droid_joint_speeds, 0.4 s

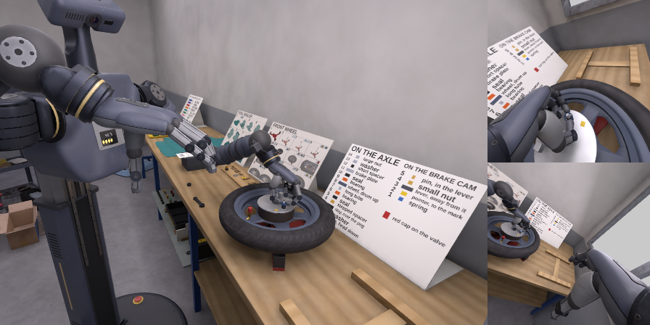R joints 85 79 -60 126 91 -60 15, 470 -241 367, 21 15 -97, 79 55 26, 96, tips 15 -11 124, 21 103 125, 4 105 126, -13 105 122, -28 103 103. L joints 31 29 -25 103 37 -75 36, 589 160 124, 1 -32 -95, -100 4 -3, 6, tips 17 -31 107, 18 -60 109, 6 -44 68, -10 -41 60, -22 -41 54. Torso joints 714. Base. Camera 694 -568 523, -29 89 -34, 95 32 2

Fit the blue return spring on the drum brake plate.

[0.00, 0.00, 0.00, 0.00, 0.00, 0.00, 0.00, 0.00, 0.000, 0.000, 0.000, 0.000, 0.000, 0.000, 0.000, 0.000, 0.000, 0.000, 0.000, 0.000, 0.000, 0.000, 0.000, -0.05, 0.00, -0.01, -0.03, -0.02, 0.07, -0.02, 0.97, 0.000, 0.000, 0.000, 0.000, 0.000, 0.000, 0.000, 0.000, 0.000, 0.000, 0.000, 0.000, 0.000, 0.000, 0.000, 0.000, 0.000, 0.000, 0.000]
